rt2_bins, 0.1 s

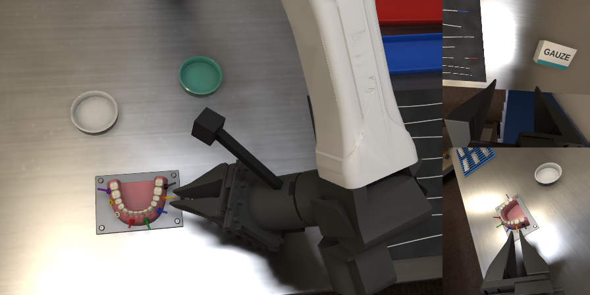R 427 -276 41, -6 -68 -73, -97 22 -12, 12. L 399 297 114, -2 2 -100, 1 100 2, 75. Camera 566 -287 564, -36 10 -93, 1 99 11

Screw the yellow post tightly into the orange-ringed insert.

0 127 127 127 128 137 135 213 128 128 128 128 128 128 0
